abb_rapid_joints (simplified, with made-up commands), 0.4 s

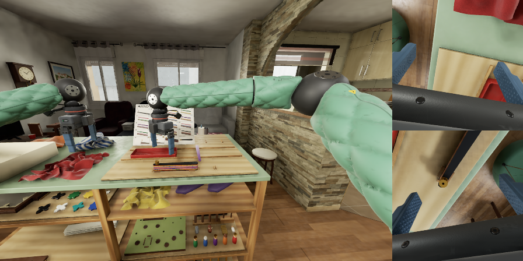R joints 118 6 -97 92 117 -86 115, 653 235 134, 0 0 -100, -53 -85 0, 110. L joints 140 79 -116 111 107 -108 -45, 592 547 163, 0 0 -100, 98 21 0, 110. Torso joints 466. Camera 153 20 372, 95 13 -29, 13 -99 0
T_ROB_R: MoveAbsJ [118.2,6.1,-96.9,91.8,117.4,-85.6,115.3], v10, fine, tool0;
T_ROB_R: g_MoveTo 110.0;
T_ROB_L: MoveAbsJ [140.2,79.0,-115.8,111.5,106.8,-108.4,-44.8], v10, fine, tool0;
T_ROB_L: g_MoveTo 110.0;
Set_torso [465.9];

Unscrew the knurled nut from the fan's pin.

T_ROB_R: MoveAbsJ [118.3,4.6,-96.7,91.3,117.7,-85.3,117.2], v50, fine, tool0;
T_ROB_L: MoveAbsJ [140.2,78.9,-115.8,111.5,106.8,-108.4,-44.7], v10, fine, tool0;
